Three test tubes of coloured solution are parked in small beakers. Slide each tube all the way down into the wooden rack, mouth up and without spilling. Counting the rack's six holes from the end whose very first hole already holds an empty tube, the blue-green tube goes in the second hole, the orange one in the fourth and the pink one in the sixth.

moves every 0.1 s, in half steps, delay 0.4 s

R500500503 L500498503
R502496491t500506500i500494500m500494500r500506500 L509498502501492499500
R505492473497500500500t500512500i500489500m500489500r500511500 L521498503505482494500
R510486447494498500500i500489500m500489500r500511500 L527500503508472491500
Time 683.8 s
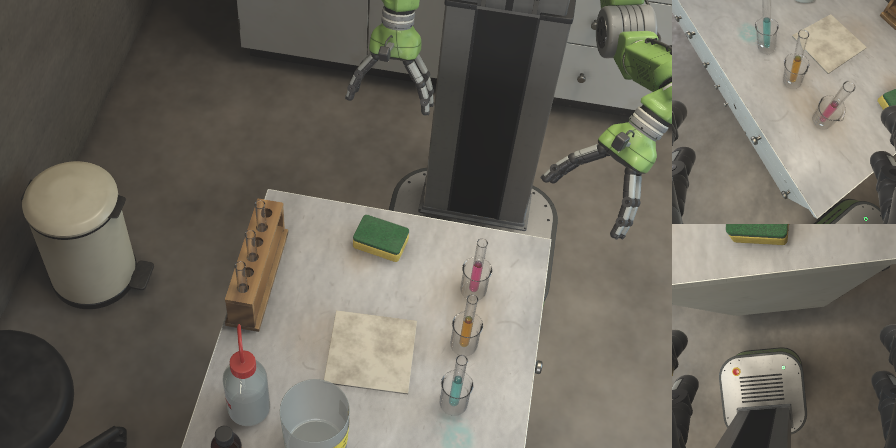C554 R526870599494594467405504530126t518426647i518574647m482574647r482426647e542850685 L603851520445571456433493574126t518574647i518426647m482426647r482574647e635843615

R513482426493496502500t500509499i500489499m500489499r500511499 L527500503509468490500
R516478407492496503500t500506500i500489500m500489500r500511500 L526500501511468488500
R517476397489496503500t500505500i500489500m500489500r500511500 L526498501511466488500
R519476391486496504500t500506500i500488500m500488500r500512500 L526500501511466488500
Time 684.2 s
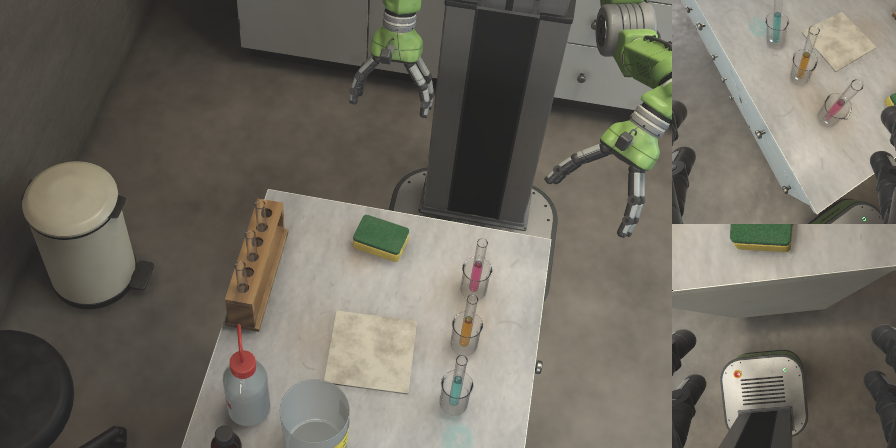C554 R526869595493594466405504530115t518435647i518566647m482566647r482435647e541851682 L606851520450573453427494568126t518574647i518426647m482426647r482574647e635843616

R519478391485496502500t500507500i500496500m500496500r500504500 L527498503509466490500
R519482391485494502500t500508500i500496500m500496500r500504500 L529500504509470490500
R519484391483494504500t500508500i500497500m500497500r500503500 L527498505508472491500
R519488391483494504500t500500501i500493500m500493500r500507500 L522500506507480493500
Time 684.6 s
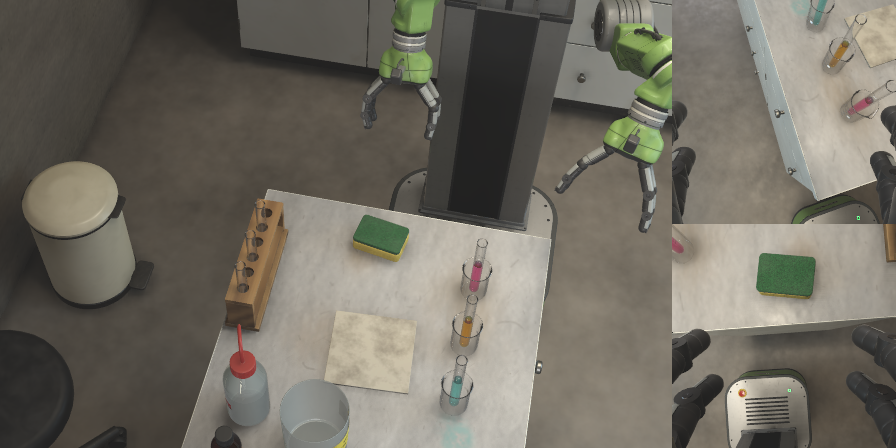C554 R529865575493592460404504527094t518443647i518553647m482553647r482447647e538852666 L612851520468580449413495549126t518574647i518426647m482426647r482574647e633842617

R519490391480494504500t500511500i500475497m500475497r500524497
R519494391480494504500t500501500i500499500m500499500r500501500
R519498391480494504500t500505499i500497500m500497500r500503500
R519500391482494502500t500498500i500512501m500512501r500489501
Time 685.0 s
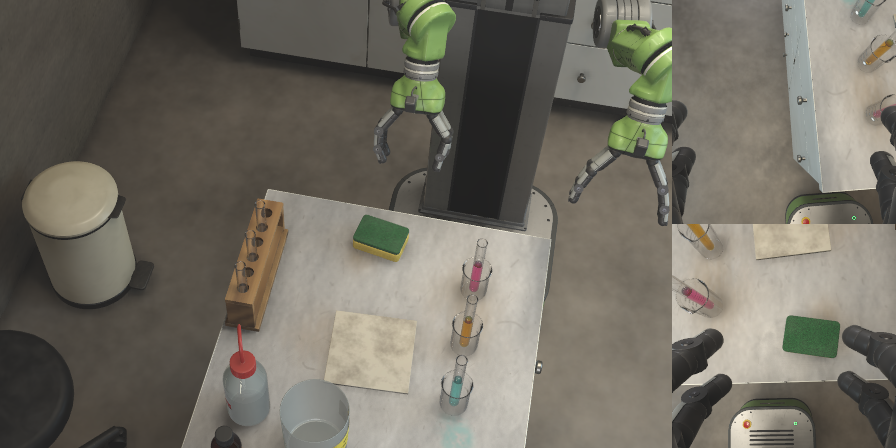C554 R533862552492587452403504523079t518452647i518547647m482547647r482453647e538852647 L618852520484585449404499529126t518574647i518426647m482426647r482574647e632840617

R518502393482492502500t500499500
R518502393480492504500r500494500
R518502393482494505500 L500498503
R519502391483494504500
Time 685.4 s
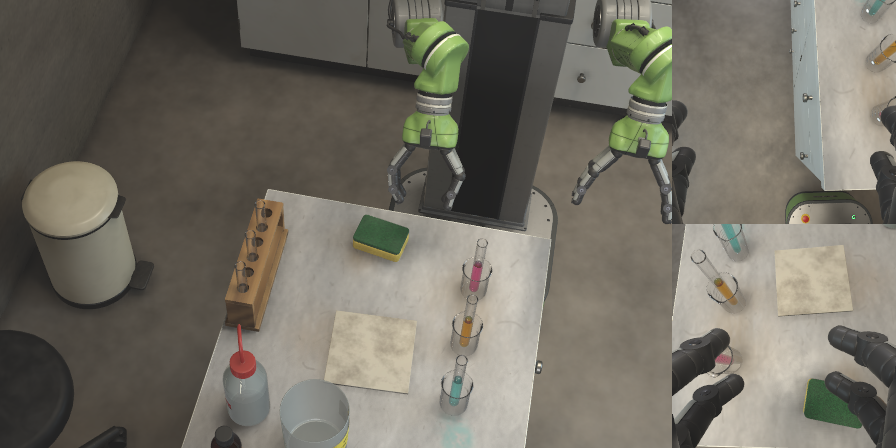C554 R537861529491581442402503519066t518456647i518539647m482539647r482461647e539852632 L619852520486585450404500527126t518574647i518426647m482426647r482574647e632839617

R519502391483494504500
R519504391482494502500
R518502393483494504500
R518502393485494502500
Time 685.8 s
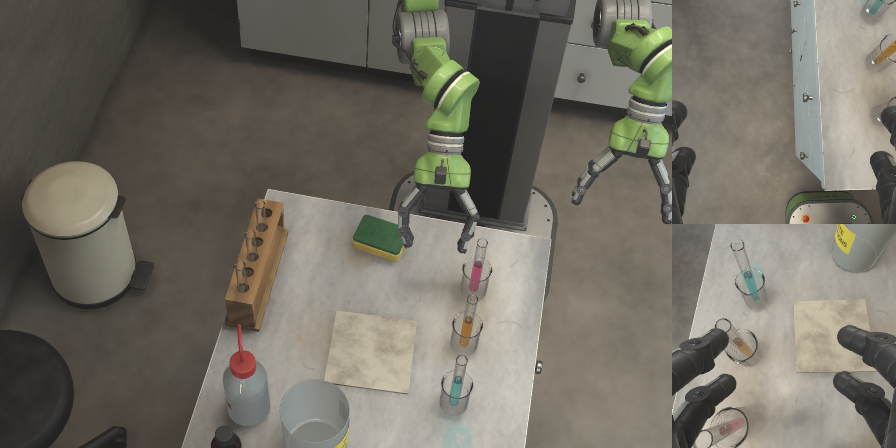C554 R541861506492574434401502514074t518455647i518545647m482545647r482455647e541849619 L619852520486585450404500527126t518574647i518426647m482426647r482574647e632839617

R516502391485496502500
R515510399487496502500
R513518410
R510526437494498500500
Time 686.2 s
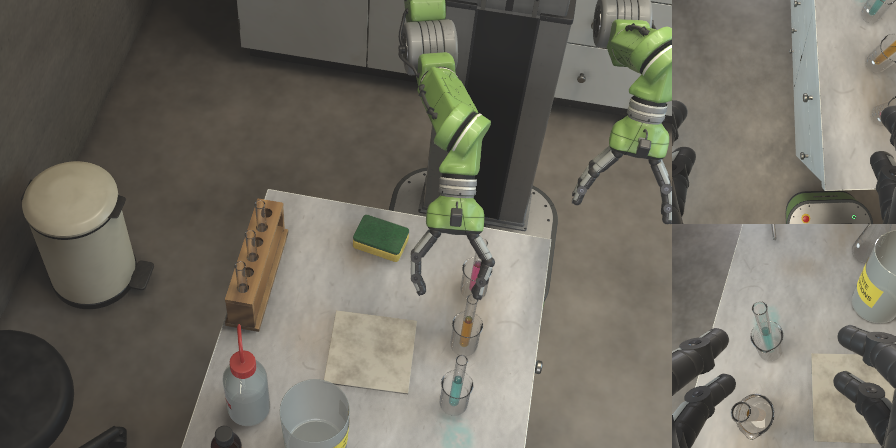C554 R546862483493567427401500510074t518455647i518545647m482545647r482455647e543843605 L619852520486585450404500527126t518574647i518426647m482426647r482574647e632839617

R502532470
R500530494
hold
hold
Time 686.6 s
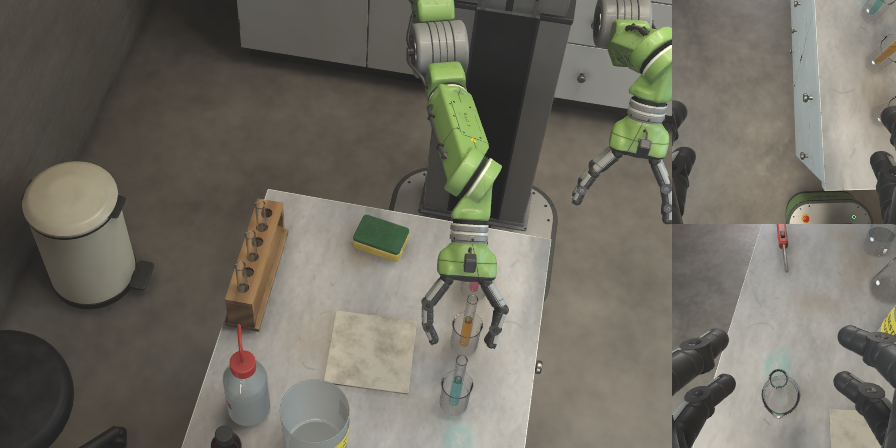C554 R549865462493563423400499508074t518455647i518545647m482545647r482455647e545829590 L619852520486585450404500527126t518574647i518426647m482426647r482574647e632839617

R498498506
hold
hold
hold
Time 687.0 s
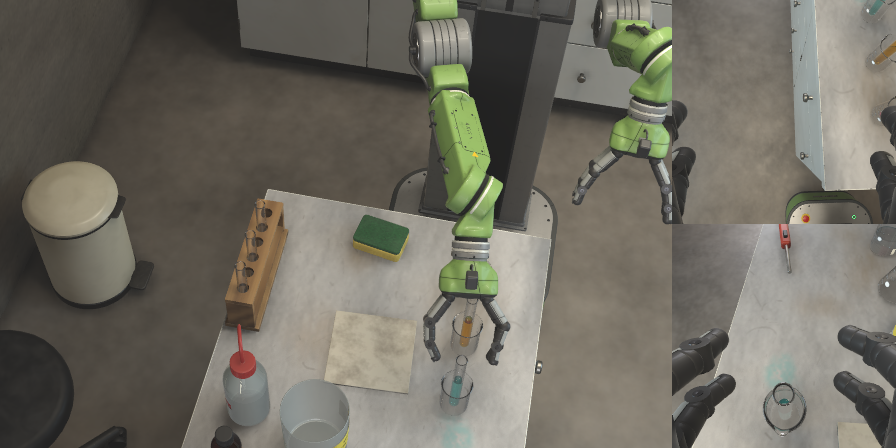C554 R549869460493562422400500508074t518455647i518545647m482545647r482455647e545824586 L619852520486585450404500527126t518574647i518426647m482426647r482574647e632839617

R498496506
hold
hold
hold
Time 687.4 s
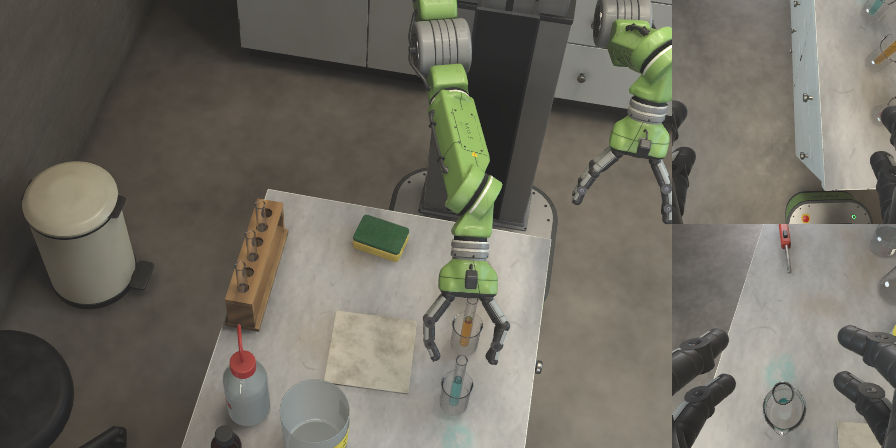C554 R549869460493562422400500508074t518455647i518545647m482545647r482455647e545824586 L619852520486585450404500527126t518574647i518426647m482426647r482574647e632839617

hold
R499512504t500503500i500497500m500497500r500503500
R500526506t500509500i500491500m500491500r500509500
R500536506t500512500i500488500m500488500r500512500
R502532504t500512500i500488500m500488500r500512500
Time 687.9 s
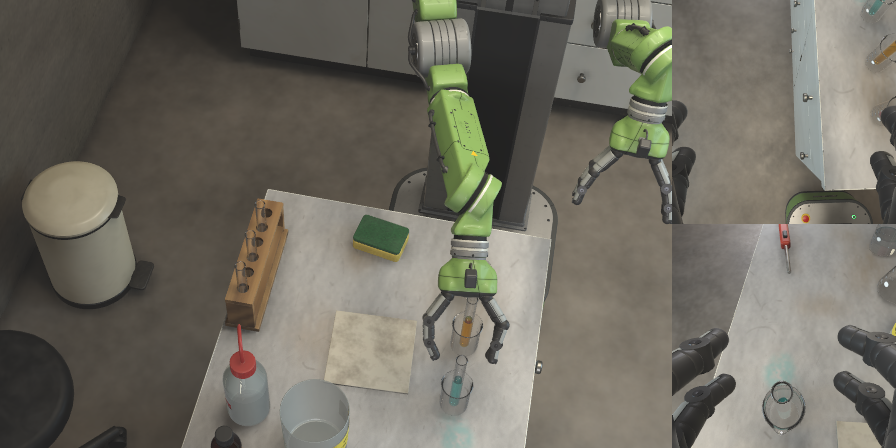C554 R549869460493562422400500508074t518455647i518545647m482545647r482455647e545825586 L619852520486585450404500527126t518574647i518426647m482426647r482574647e632839617

R500526506t500512500i500488500m500488500r500512500
R500514506t500513500i500488500m500488500r500512500
R500506506t500513500i500488500m500488500r500512500
Rt500513500i500487500m500487500r500512500
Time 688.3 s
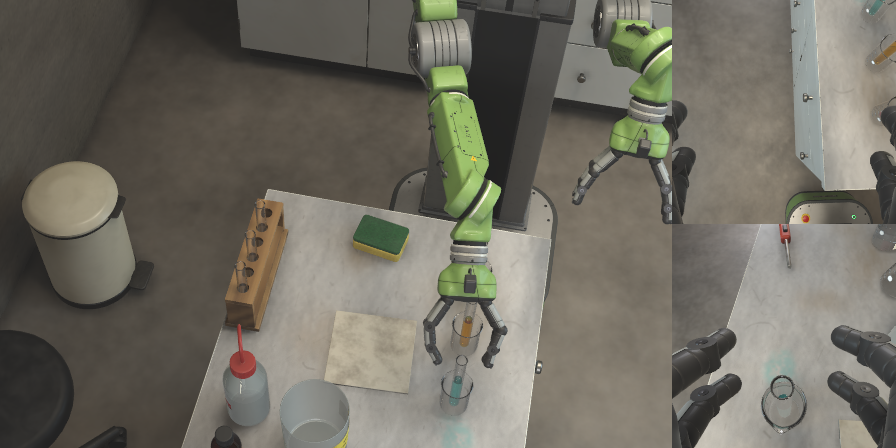C554 R549874460493562422400500508060t518462647i518538647m482538647r482462647e545825586 L619852520486585450404500527126t518574647i518426647m482426647r482574647e632839617

Rt500506500i500488500m500488500r500512500
Rt500506500i500494500m500494500r500506500
Ri500495500m500495500r500506500
Rt500504498i500496498m500495498r500504498
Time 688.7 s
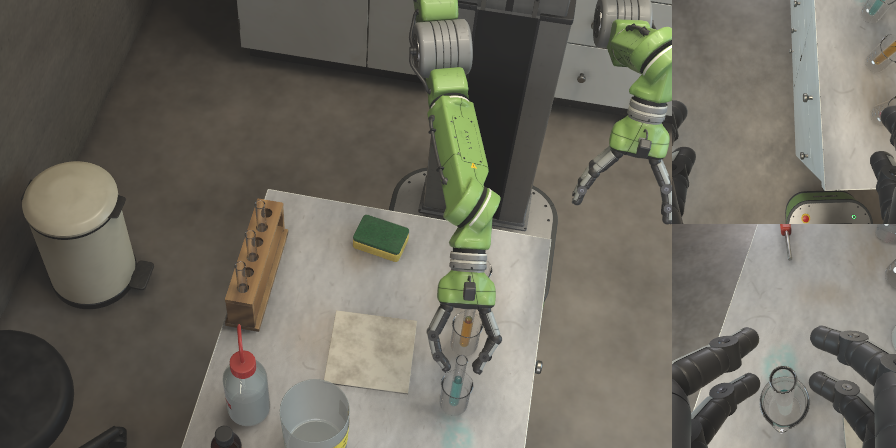C554 R550878460493562422400500508030t518478647i518524647m482524647r482476647e545824585 L619852520486585450404500527126t518574647i518426647m482426647r482574647e632839617

Rt500505498i500493497m500492497r500508497
Rt500501500i500499500m500496499r500505499
Rt500499501m500496499
Rm500495499r500506499
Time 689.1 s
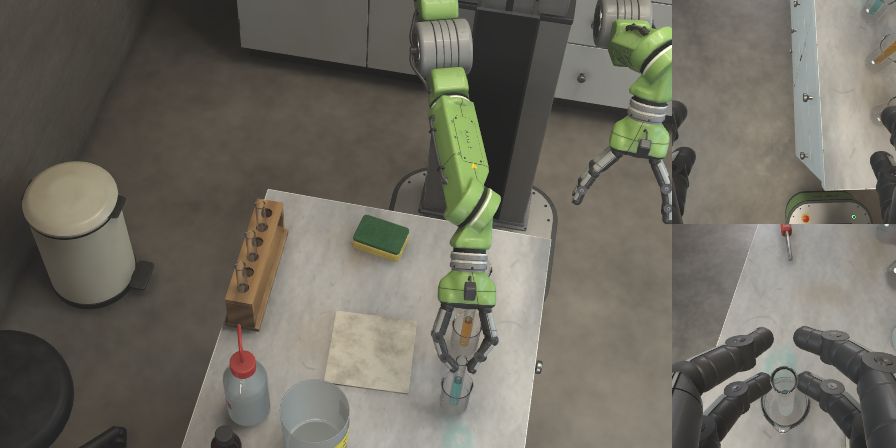C554 R550878460493562422400500508012t518487647i518514647m482516647r482484647e546824585 L619852520486585450404500527126t518574647i518426647m482426647r482574647e632839617

Rr500507498
Rm500494498r500507498
Rm500493498r500508498
Rm500492498
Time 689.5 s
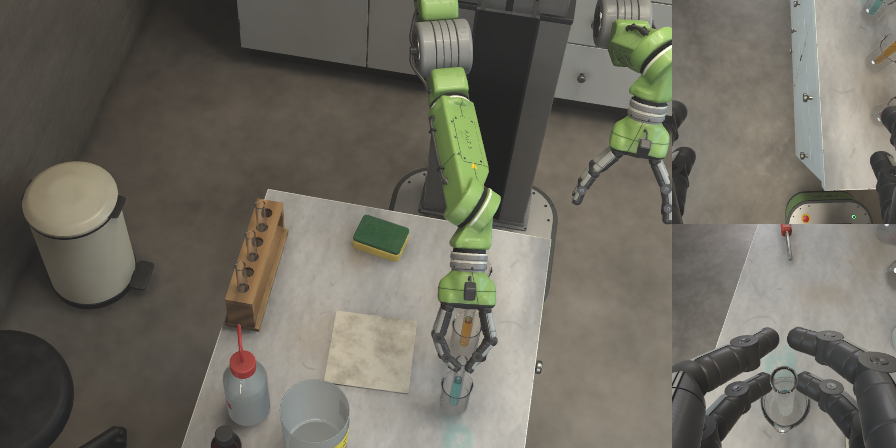C554 R550878460493562422400500508006t518489646i518511646m482515647r482484648e546824585 L619852520486585450404500527126t518574647i518426647m482426647r482574647e632839617

R499498507r500509497
Rm500491498
Rm500491497r500510496
Rm500490497
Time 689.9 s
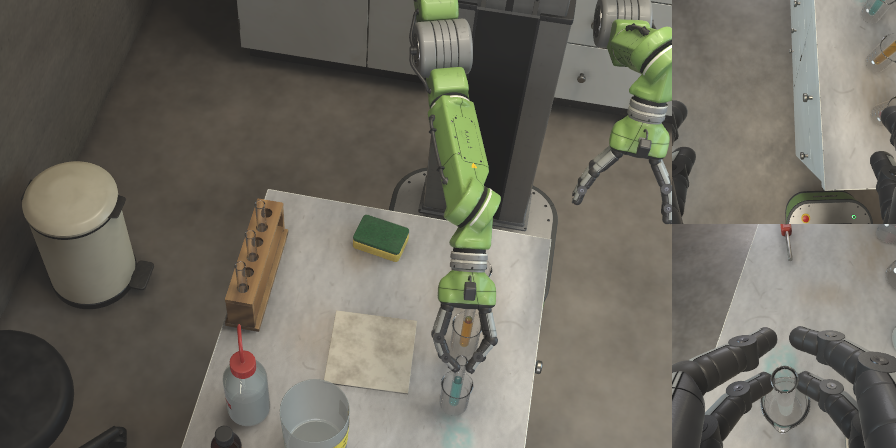C554 R550878460493562422400500508007t518488647i518512647m482515647r482485648e546824585 L619852520486585450404500527126t518574647i518426647m482426647r482574647e632839617

Rm500490496r500511496
Rm500489496
R498488506r500511496
R498470506m500488495r500512495
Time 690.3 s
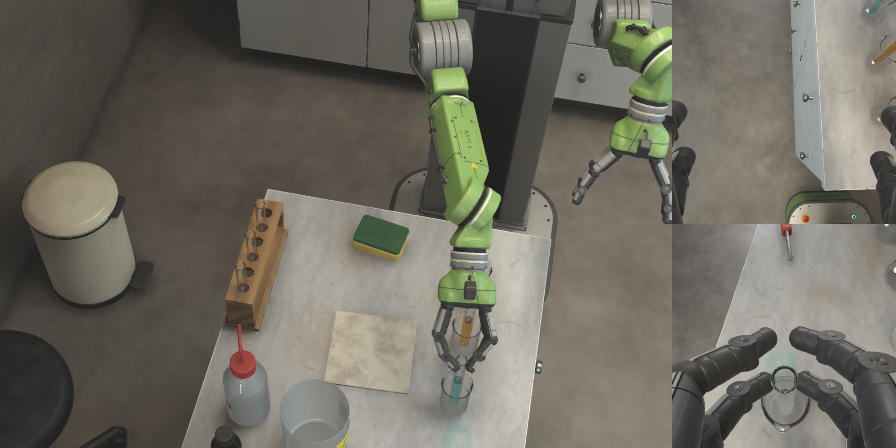C554 R550878461493562422400500508007t518488647i518512647m482515648r482485648e546824586 L619852520486585450404500527126t518574647i518426647m482426647r482574647e632839617

R499444504
R500420503m500487495r500513495
R499402504m500487495
R499390504500502500500r500514494
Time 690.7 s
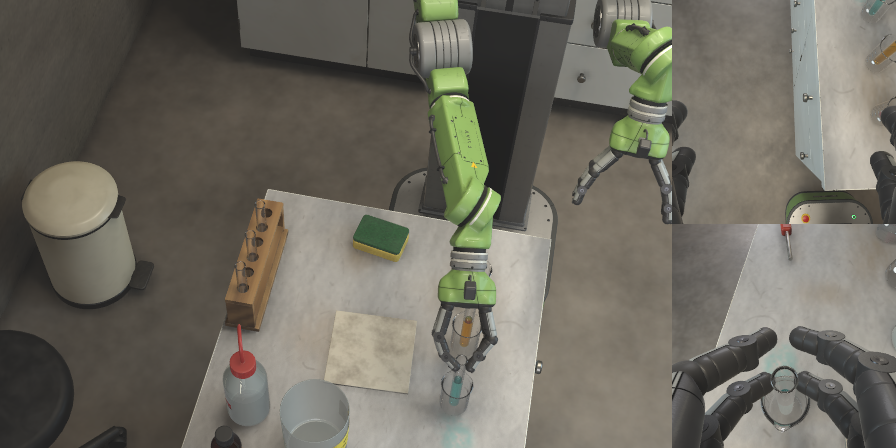C554 R550877461493562422400500508007t518488647i518512647m482515648r482485648e546825586 L619852520486585450404500527126t518574647i518426647m482426647r482574647e632839617

R495386506500504500500m500486494
R486386509500506500500r500515494
R467396522500510500500r500515494
R445412534500512500500m500485494r500516493 L497498503
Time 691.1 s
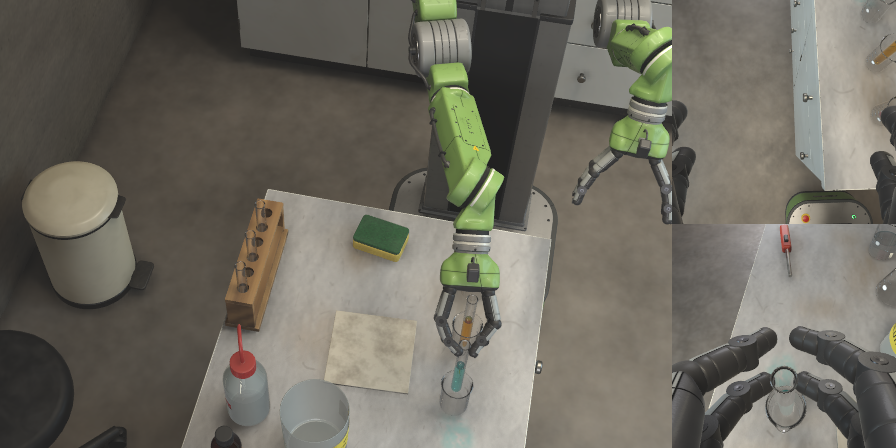C554 R550863461494562422400500508007t518488647i518512647m482514647r482485648e545825587 L619852520486585450404500527126t518574647i518426647m482426647r482574647e632839617

R426436547500512500500
R411460555500512500500r500517493
R402484560500514500500m500484494
R399498560501514501500m500484493r500517492
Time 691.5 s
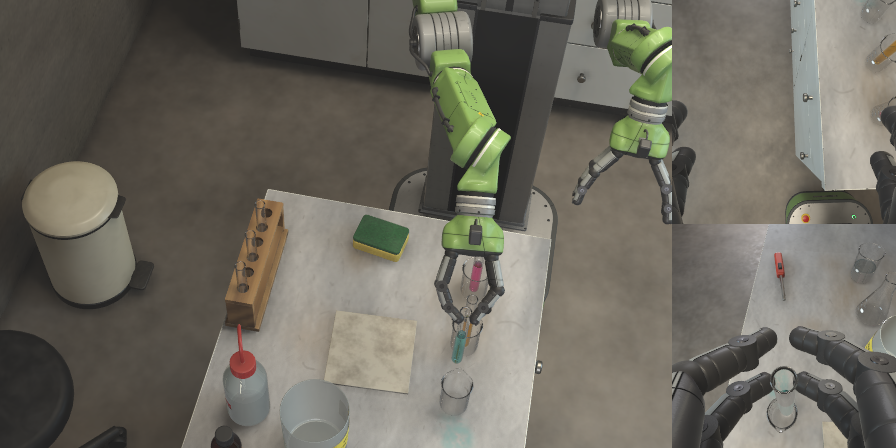C554 R547841462490561422401500512007t518488647i518512647m482514647r482485647e545821587 L619852520485585450404500527126t518574647i518426647m482426647r482574647e632839617

R400504561503514500500r500518492
R400504561501514501500m500483493
R400504561500516500500r500518492
R400504561500516500500m500482493r500519492
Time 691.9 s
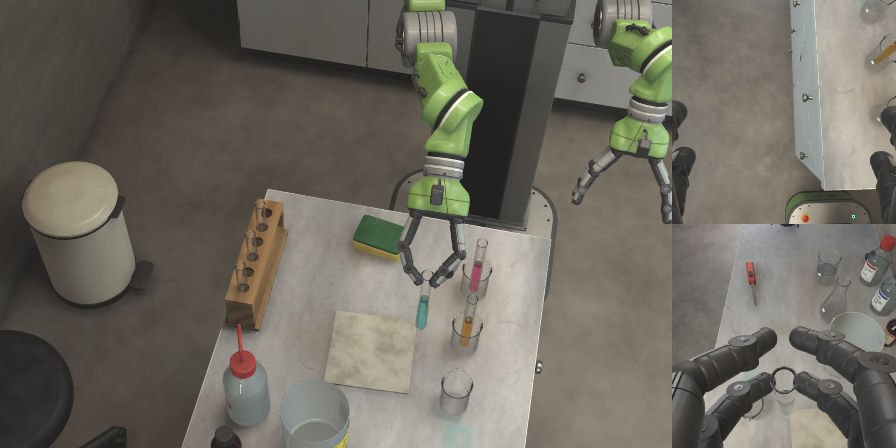C554 R531832473484561422402500520008t518488647i518512647m482514647r482485647e539825592 L619852520485585450404500527126t518574647i518426647m482426647r482574647e632839617

R400504561500514500500
R400504561501514501500m500482492
R403504561501514501500m500481492r500520491
R403504561501514501500
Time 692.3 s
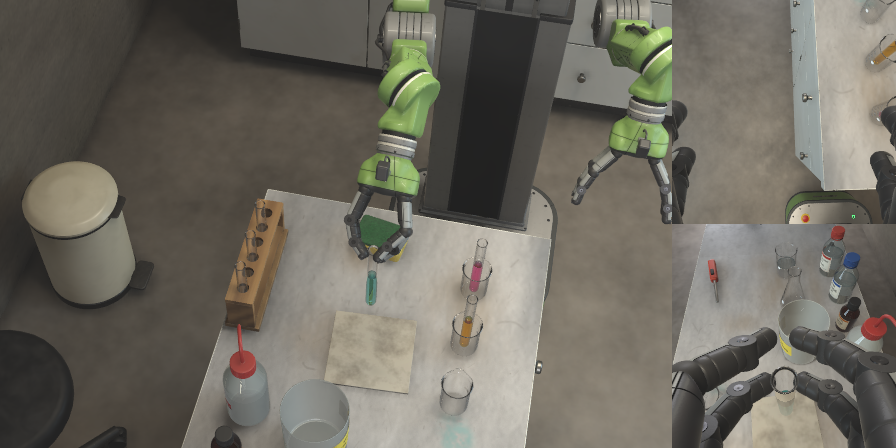C554 R510832484477561424404500529008t518488647i518512647m482514647r482486647e531832599 L618852520485585450404500527126t518574647i518426647m482426647r482574647e632839617

R403502561500512500500m500480492
R403502561500512500500r500521491
R408502558500510500500m500480491
R415502553500508500500m500479491r500522490
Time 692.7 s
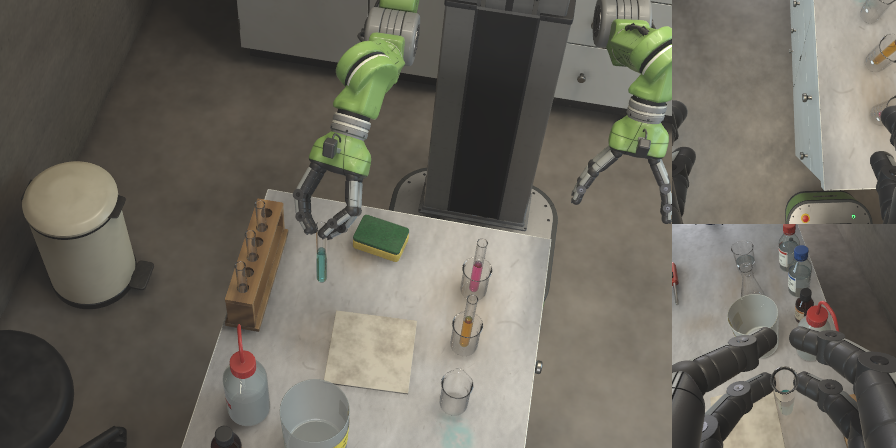C554 R490833496470561427408500538008t518488647i518512647m482514647r482486647e524836606 L618851520485585450404500527126t518574647i518426647m482426647r482574647e632839617

R432502544500506500500
R452500533
R471500520r500523490
Rm500478490
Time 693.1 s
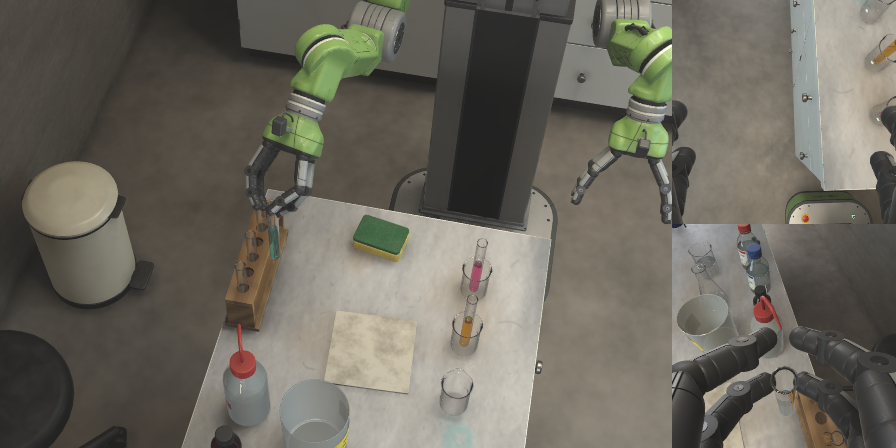C554 R470834508464561429411500545008t518488647i518512647m482514647r482486647e517839612 L618851520486585450404500527126t518574647i518426647m482426647r482574647e632839617

R499498504r500523489
Rm500477490
Rr500524489
hold
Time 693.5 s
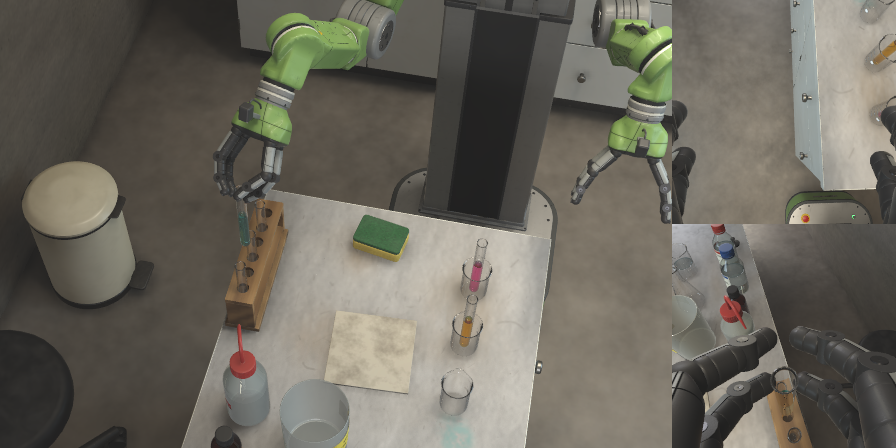C554 R459835515463561430412500548008t518488647i518512647m482514647r482486647e513840615 L618851521486585450404500527126t518574647i518426647m482426647r482574647e632839617

Rm500476489
R504498501r500525488
hold
hold
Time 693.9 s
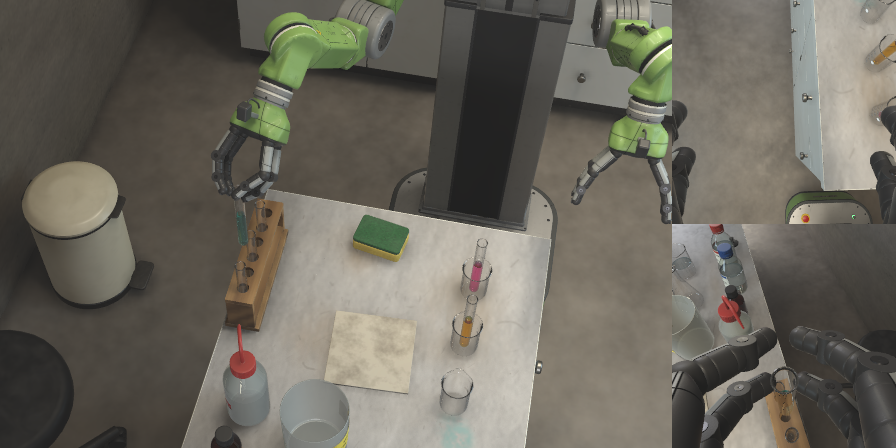C554 R459835515462561430412500548008t518488647i518512647m482514647r482486647e513840615 L618851520486585450404500527126t518574647i518426647m482426647r482574647e632839617

R501498501m500475489r500526488
Rm500475488
R501502501r500526487
R501514501m500474488
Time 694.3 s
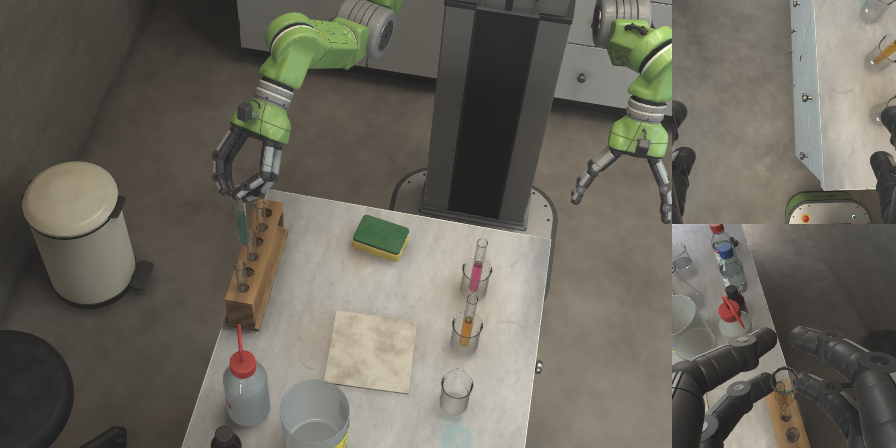C554 R459835515462561430412500548008t518488647i518512647m482514647r482486647e513840615 L618851520486585450404500527126t518574647i518426647m482426647r482574647e632839617

R501530501503500500500r500527487
R501550499
R501562499m500473487r500527486
R501568499
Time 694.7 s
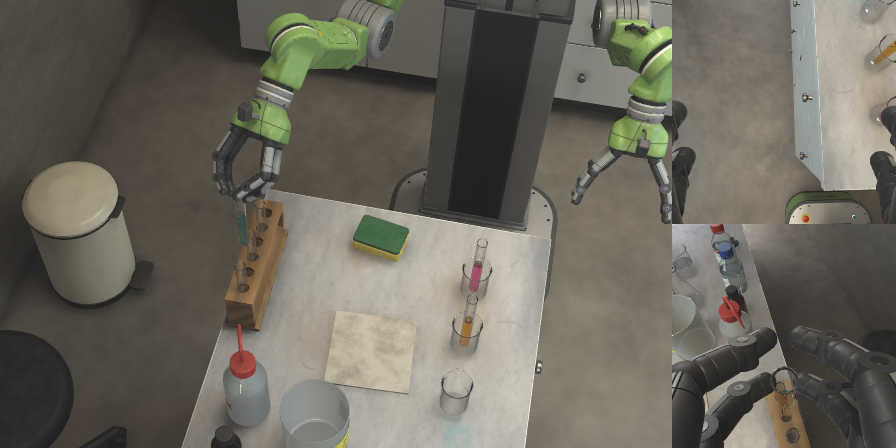C554 R459835515462561430412500548008t518488647i518512647m482514647r482486647e513840615 L618851520486585450404500527126t518574647i518426647m482426647r482574647e632839617

R501564501r500528486
R502556504
R502546504m500472486
R502546504r500529485
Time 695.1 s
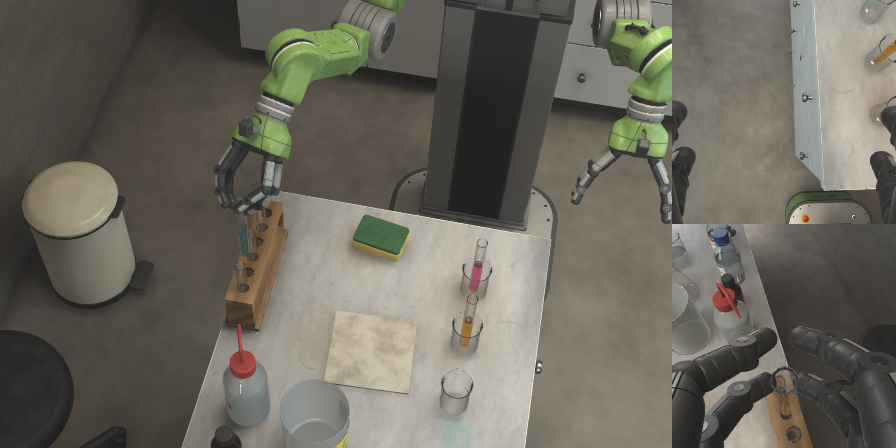C554 R459844514462562431412500548008t518488647i518512647m482514647r482486647e514843617 L618851520486585450404500527126t518574647i518426647m482426647r482574647e632839617

R501552501
R501556501
R501556501m500471486
R502552504m500471485
